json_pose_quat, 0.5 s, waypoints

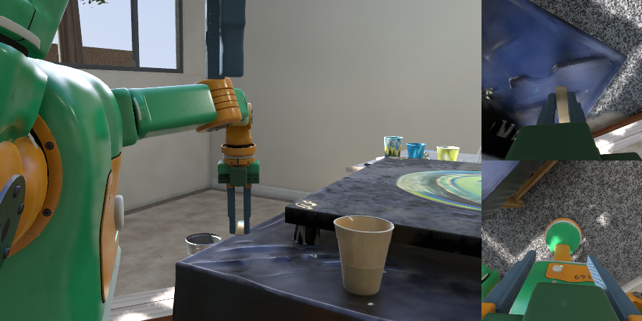R 225 35 367, 0 0 -100, 0 -100 0, 80. L 332 507 65, 3 6 -100, -97 23 -2, 17. Camera 166 -354 347, 19 97 -16, 98 -19 0
{"right": {"position": [0.225, 0.035, 0.367], "rotation": [0.000, 1.000, 0.000, -0.001], "gripper": 0.080}, "left": {"position": [0.332, 0.507, 0.065], "rotation": [0.029, -0.621, 0.783, 0.013], "gripper": 0.017}}

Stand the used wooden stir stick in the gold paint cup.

{"right": {"position": [0.226, 0.035, 0.367]}, "left": {"position": [0.346, 0.447, 0.137], "rotation": [-0.054, -0.796, 0.598, -0.077], "gripper": 0.012}}
